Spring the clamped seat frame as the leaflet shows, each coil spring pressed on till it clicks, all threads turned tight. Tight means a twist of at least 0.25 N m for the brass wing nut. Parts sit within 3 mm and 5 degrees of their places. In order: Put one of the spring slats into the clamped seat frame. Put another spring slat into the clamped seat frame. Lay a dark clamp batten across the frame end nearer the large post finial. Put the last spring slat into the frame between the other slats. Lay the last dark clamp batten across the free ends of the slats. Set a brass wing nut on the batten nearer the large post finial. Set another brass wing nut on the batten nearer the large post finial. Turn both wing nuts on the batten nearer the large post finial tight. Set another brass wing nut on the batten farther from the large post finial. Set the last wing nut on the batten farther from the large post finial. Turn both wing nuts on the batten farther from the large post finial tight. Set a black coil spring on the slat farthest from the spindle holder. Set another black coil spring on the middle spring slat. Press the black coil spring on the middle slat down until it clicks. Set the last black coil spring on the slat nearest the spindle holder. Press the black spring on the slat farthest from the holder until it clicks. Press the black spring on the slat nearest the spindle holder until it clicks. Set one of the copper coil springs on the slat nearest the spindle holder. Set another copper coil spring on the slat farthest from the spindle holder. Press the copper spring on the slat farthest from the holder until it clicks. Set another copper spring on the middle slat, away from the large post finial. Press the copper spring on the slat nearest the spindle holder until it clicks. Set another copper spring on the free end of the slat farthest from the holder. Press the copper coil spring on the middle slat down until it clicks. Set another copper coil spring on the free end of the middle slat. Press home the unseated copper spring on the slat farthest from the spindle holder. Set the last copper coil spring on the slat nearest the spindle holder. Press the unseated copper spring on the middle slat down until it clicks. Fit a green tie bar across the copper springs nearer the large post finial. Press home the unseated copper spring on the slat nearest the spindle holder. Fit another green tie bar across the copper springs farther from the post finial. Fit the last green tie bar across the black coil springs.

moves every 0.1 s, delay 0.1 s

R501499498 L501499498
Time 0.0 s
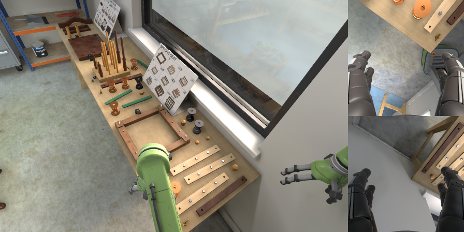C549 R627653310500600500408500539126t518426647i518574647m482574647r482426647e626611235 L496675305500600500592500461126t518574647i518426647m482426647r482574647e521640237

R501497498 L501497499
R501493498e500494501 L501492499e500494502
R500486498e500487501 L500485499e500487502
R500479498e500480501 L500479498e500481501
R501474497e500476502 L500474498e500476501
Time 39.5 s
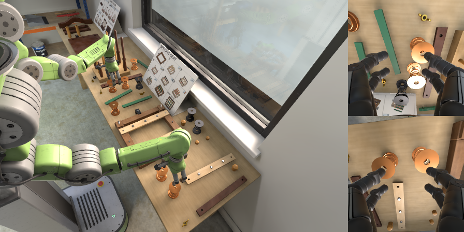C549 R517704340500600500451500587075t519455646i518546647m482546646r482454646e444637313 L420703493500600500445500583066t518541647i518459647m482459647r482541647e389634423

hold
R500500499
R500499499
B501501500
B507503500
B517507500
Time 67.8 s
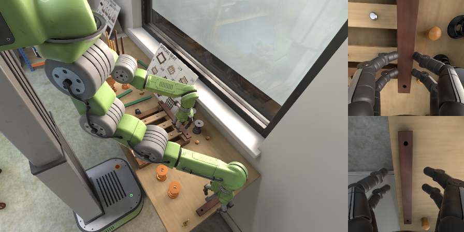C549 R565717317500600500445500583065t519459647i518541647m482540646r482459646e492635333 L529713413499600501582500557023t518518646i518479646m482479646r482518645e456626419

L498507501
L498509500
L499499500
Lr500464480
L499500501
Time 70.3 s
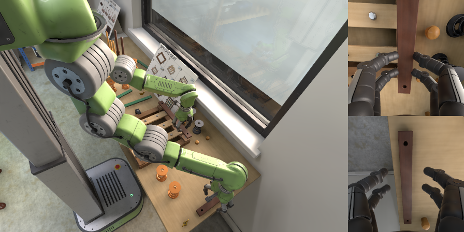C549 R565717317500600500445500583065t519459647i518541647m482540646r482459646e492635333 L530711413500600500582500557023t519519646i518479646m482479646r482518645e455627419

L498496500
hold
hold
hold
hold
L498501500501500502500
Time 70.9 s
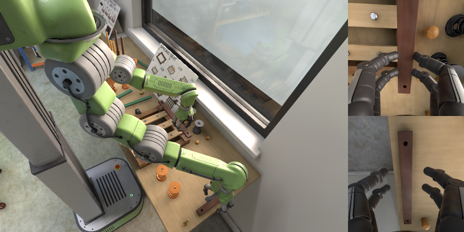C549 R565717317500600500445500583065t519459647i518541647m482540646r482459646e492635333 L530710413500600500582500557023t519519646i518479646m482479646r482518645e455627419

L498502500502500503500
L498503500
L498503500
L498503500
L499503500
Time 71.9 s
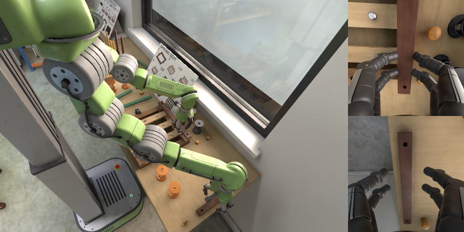C549 R565717317500600500445500583065t519459647i518541647m482540646r482459646e492635333 L529713413498600501582501557023t519519646i518479646m482479646r482518645e458626418

hold
hold
hold
hold
hold
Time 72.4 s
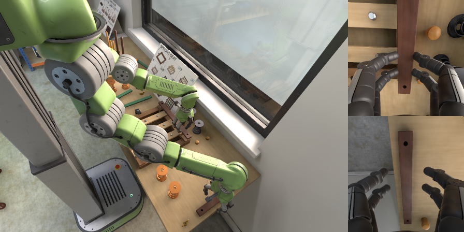C549 R565717317500600500445500583065t519459647i518541647m482540646r482459646e492635333 L530713413498600501583501556023t519519646i518479646m482479646r482518645e457626419

L497502500501500501500
L496504500
L496506500501500501500
L496508500
L496511500
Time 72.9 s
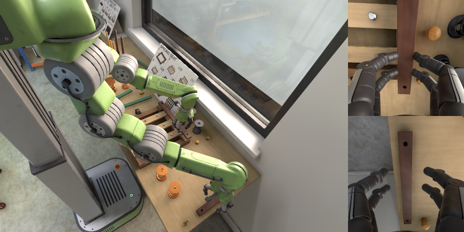C549 R565717317500600500445500583065t519459647i518541647m482540646r482459646e492635333 L530713413498600502582500557023t519519646i518479646m482479646r482518645e458626418

L499499501500500500500
hold
hold
hold
hold
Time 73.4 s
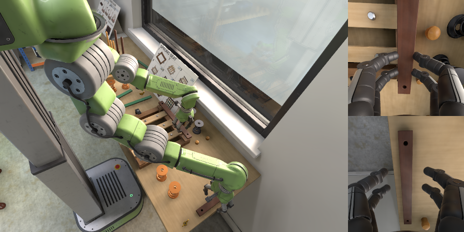C549 R566717317500600500445500583065t519459647i518541647m482540646r482459646e492635333 L530713413498600502582501557023t519519646i518479646m482479646r482518645e458626419

hold
L498498500500500499500
L498496500499500498500
L498495500
L498494500
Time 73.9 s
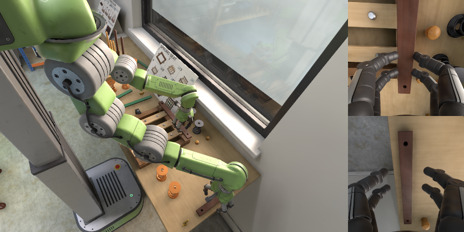C549 R566717317500600500445500583065t519459647i518541647m482540646r482459646e492635333 L530712413500600501582500557023t519519646i518479646m482479646r482518645e455627419

L499494500
L499494500
hold
hold
hold
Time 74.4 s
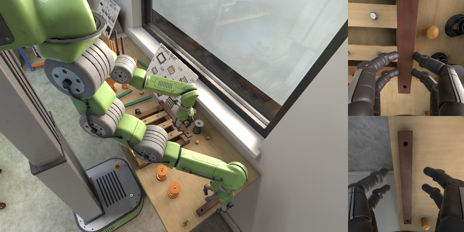C549 R565717317500600500445500583065t519459647i518541647m482540646r482459646e492635333 L530710413500600501582500557023t519519646i518479646m482479646r482518645e455627419

L497501501
L495502502500500501500
L495503503501500502500
L495502503
hold
hold
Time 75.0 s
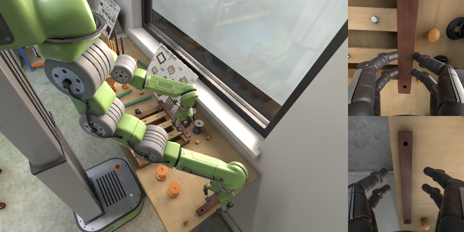C549 R565717317500600500445500583065t519459647i518541647m482540646r482459646e492635333 L529712414498600501582501557023t519519646i518479646m482479646r482518645e455627419

L499499500
hold
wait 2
L498500500
L498502501
L499504501
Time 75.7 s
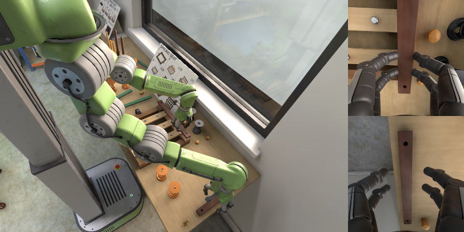C549 R565717317500600500445500583065t519459647i518541647m482540646r482459646e492635333 L528713414498600502582501557023t519519646i518479646m482479646r482518645e455627419

L499504501
L499504500
L498506501
L499506501
L499505501
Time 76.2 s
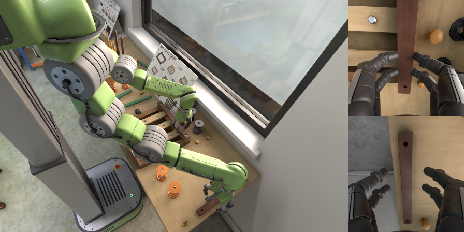C549 R565717317500600500445500583065t519459647i518541647m482540646r482459646e492635333 L528715414498600501582501557023t519519646i518479646m482479646r482518645e456627419

L499505501
L499505501500500500500
L499504501
L499503501
hold
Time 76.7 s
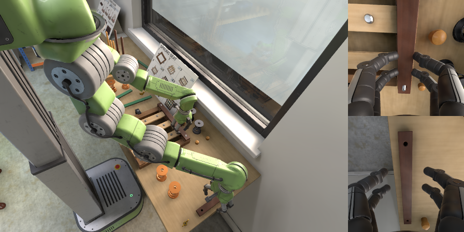C549 R565717317500600500445500583065t519459647i518541647m482540646r482459646e492635333 L528718414498600501582501557023t519519646i518479646m482479646r482518645e458627419

hold
R499509501t500503500i500497500m500497501r500503501 L498501501500500498500t500479491i500531486m500531486r500471486
R499518501t500505500i500495500m500495501r500505501 L498502501499500497500t500493498i500511497m500511497r500489497
R499521501m500495500r500505500 L498501501t500501500i500500501m500500501r500500501
R500518501t500505500i500495500m500495500r500505500 L498500501t500501500i500499500m500499500r500501500
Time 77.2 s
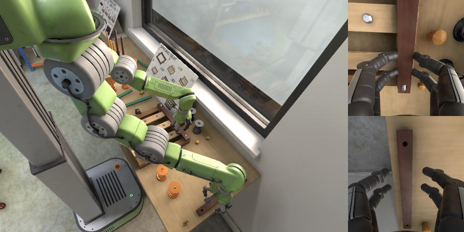C549 R565722318500600500445500583059t519463647i518538647m482537647r482462647e493635333 L528718414500600500582500557025t519519646i518478646m482478646r482519646e456628419

R499515501t500505500i500495500m500495500r500505500 L497496502501501500500t500502500i500499500m500499500r500501500
R499511500t500505500i500495500m500495500r500505500 L494490505501502500500t500502499i500499499m500499499r500502499
R499505500t500506500i500495500m500495500r500505500 L487478512500504500500t500506499i500496499m500496499r500506499
Rt500506500i500494500m500495500r500505500 L479470520500505500500t500511500i500489499m500489499r500513500
R496500500t500506500m500495500r500505500 L471470530500508500500t500514501i500487500m500487500r500515501
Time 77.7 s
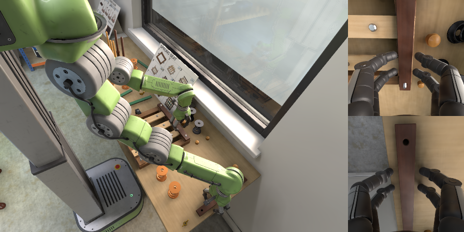C549 R566728318500600500445500583043t519471647i518531647m482530647r482470647e495636332 L524711419501600500585499553038t519527646i518473646m482472646r482525646e448632422

R497500500t500506500i500494500m500495500r500505500 L465476537500510500500m500491501
Rt500506500i500494500m500495500r500505500 L460486543500512501500
Rt500506500i500494500m500495500r500505500 L458495545500512501500
Rt500506500i500494500m500495500r500505500 L458499546500513501500
Rt500506500i500494500m500495500r500505500 L459500544501512501500
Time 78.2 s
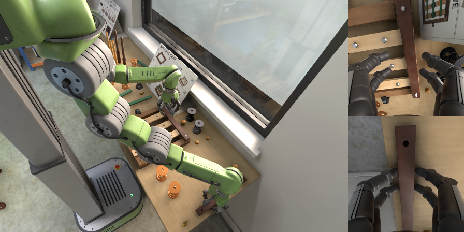C549 R566728318500600500445500583029t519479647i518525647m482524647r482476647e495636332 L508704438501600500593499537058t519537647i518463646m482463647r482536647e432636428

Rt500501500i500494500m500499500r500505500 L464500538501511501500
Rt500500499i500499499r500505500 L471500530500509501500
Rt500508497i500491497m500492497r500507497 L481500521500506501500
Rt500519493i500477491m500476491r500522491 L488500513501503501500
Rt500528487i500463482m500463482r500534482 L493500506
